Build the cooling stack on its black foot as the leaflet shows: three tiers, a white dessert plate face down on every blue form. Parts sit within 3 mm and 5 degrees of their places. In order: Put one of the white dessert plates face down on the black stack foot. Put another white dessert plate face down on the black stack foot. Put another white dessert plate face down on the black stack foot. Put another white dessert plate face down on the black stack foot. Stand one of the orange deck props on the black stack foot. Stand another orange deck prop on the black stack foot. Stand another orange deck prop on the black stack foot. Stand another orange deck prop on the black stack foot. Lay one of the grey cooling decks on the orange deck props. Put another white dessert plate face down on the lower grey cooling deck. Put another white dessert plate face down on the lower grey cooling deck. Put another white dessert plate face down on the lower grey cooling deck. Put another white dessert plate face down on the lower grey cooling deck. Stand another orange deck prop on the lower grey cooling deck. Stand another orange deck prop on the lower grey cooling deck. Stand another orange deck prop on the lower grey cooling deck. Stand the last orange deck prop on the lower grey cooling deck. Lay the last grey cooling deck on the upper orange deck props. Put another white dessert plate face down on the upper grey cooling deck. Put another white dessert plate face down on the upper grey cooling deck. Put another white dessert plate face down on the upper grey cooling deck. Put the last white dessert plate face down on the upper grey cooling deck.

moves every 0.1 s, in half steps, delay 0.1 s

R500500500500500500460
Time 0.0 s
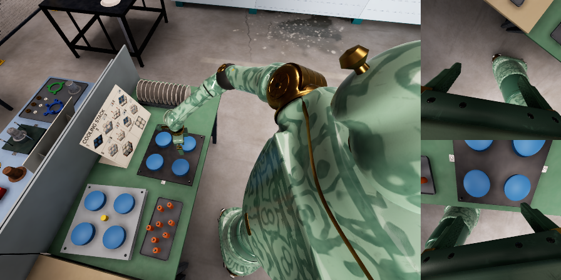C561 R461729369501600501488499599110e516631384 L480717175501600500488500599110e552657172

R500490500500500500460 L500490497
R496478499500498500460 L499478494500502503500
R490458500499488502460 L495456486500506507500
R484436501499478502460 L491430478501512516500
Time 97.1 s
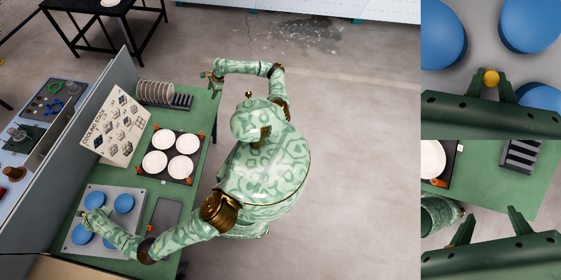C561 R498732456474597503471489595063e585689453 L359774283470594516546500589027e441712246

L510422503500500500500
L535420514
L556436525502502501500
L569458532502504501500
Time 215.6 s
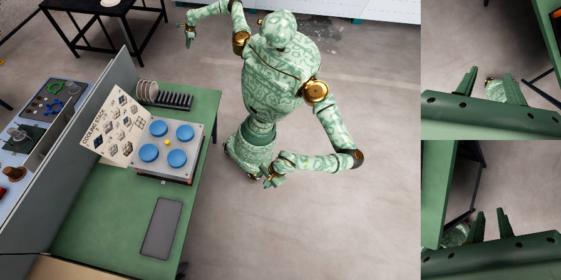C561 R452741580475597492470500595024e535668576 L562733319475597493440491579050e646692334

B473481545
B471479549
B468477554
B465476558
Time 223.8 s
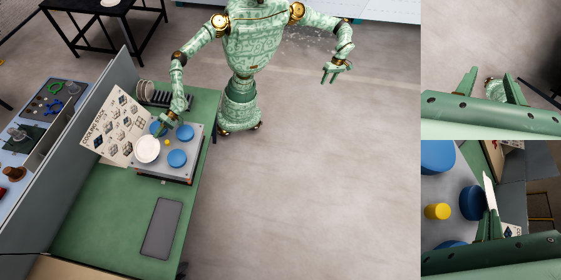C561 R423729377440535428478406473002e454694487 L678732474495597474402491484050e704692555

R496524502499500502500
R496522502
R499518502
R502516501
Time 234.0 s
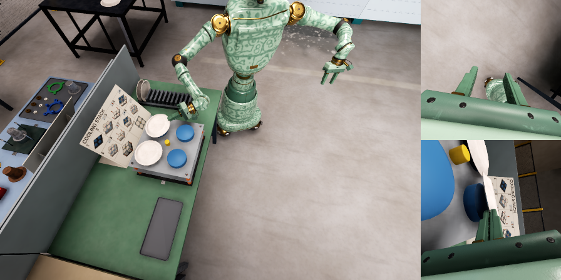C561 R436735411410521461481402490001e452702493 L678732474495597474402491484050e704692555

R500516500
hold
R500502500
hold
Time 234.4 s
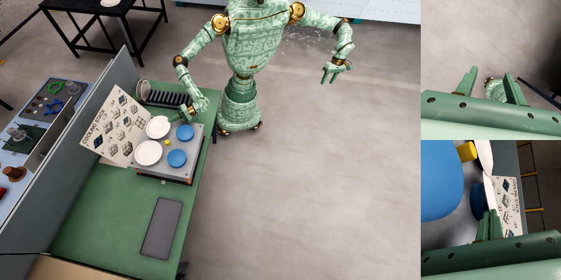C561 R436739411410521461481402491001e453704492 L678732474495597474402491484050e704692555

hold
R502498501500500500540
R502498501499500502540
R499500502500500500540
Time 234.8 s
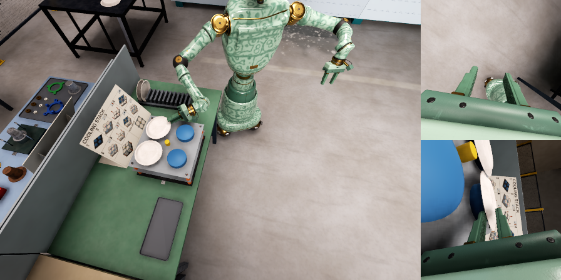C561 R436739411410520461482402491041e453704492 L678732474495597474402491484050e704692555

R499500502500500500521
hold
hold
R502500501
R512496507
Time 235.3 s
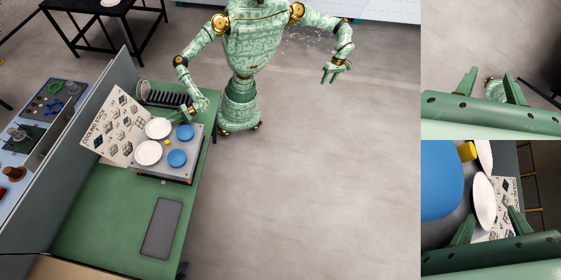C561 R436739411410520461482402491062e453704492 L678732474495597474402491484050e704692555

R519492515500500497500
R497488538500504490500
R471486561501506483500
R456490572502508474500
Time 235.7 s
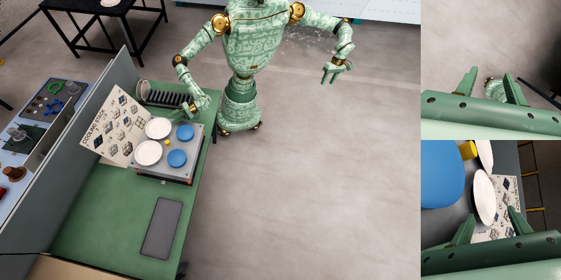C561 R437737417411525462477403491062e448701498 L678733474495597474402491484050e704692555

R448494571503512470500
R450498570503512467500
R450500570502512464500
R448498571502512464500
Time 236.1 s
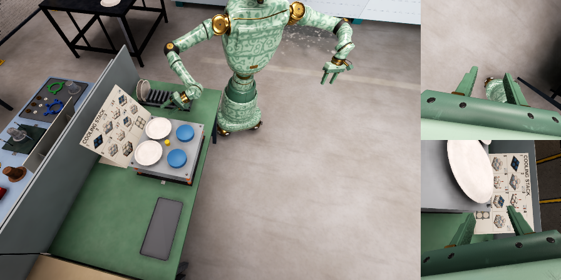C561 R428736430415543468458410492062e440690507 L678732474495597474402491484050e704692555

R448498571504512465500
R450500573504512465500
R453500572502512464500e492422564
R454500571502512464500e497436563
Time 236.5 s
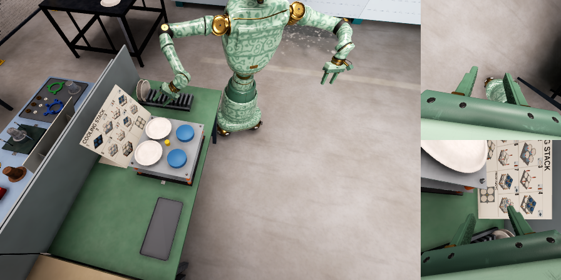C561 R417736446427564476435424495062e434670520 L678732474495596474402491484050e704692555

R452500569502512464500
R452502569503510467500
R454500571503510467500
R455500569502512464500
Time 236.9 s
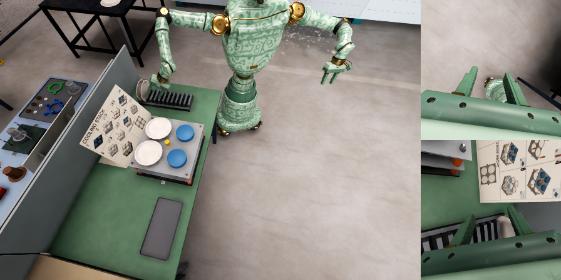C561 R405737463447583483416446501062e435654537 L678732474495596474402491484050e704692555

R455500569502512464500e506484545
R455502569503510467500e503498542
R455502569503510467500
R456502567503510467500
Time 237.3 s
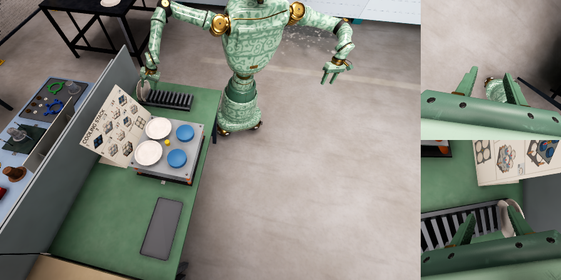C561 R396737477467593488406467508062e436652544 L678732474495597474402491484050e704692555

R458502569503510467500
R458504569503510467500
R459506564502508471500
R469508547501504483500
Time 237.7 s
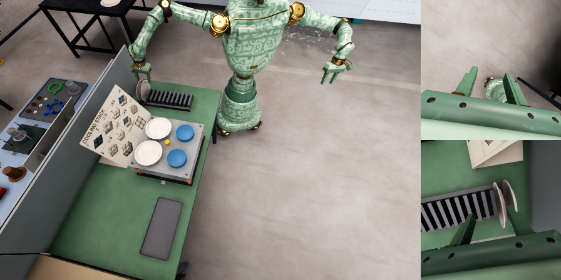C561 R386738492490599491402492516062e435657548 L678732474495596474402491484050e704692555

R481508528500502493500
R490504513
R498502503
hold
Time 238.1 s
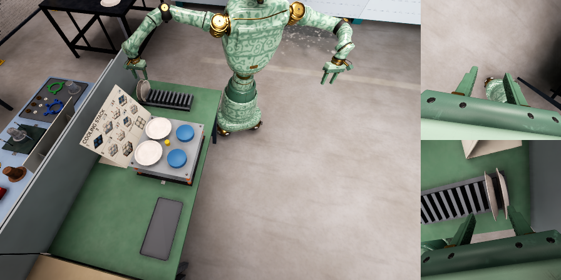C561 R382739499499600491402501518062e434661548 L678732474495597474402491484050e704692555

hold
R500506500502500501462
R498516499
R500526497
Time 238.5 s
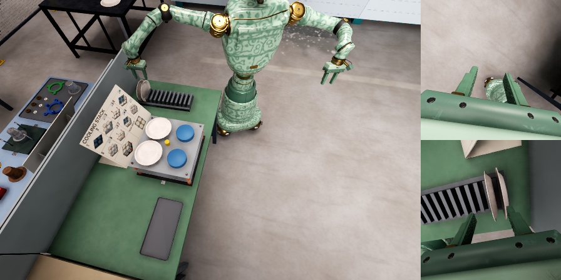C561 R382740499498600492402500518044e434661548 L678732474495597474402491484050e704692555

R500530497
R498528499
R500522497
R501518498
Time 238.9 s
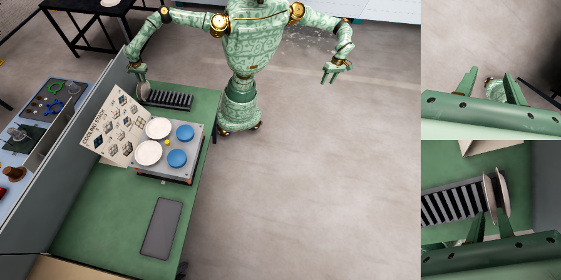C561 R381747499498600492402500518024e433664546 L678732474495597474402491484050e704692555

R500514500
R499508502
R500502500
hold
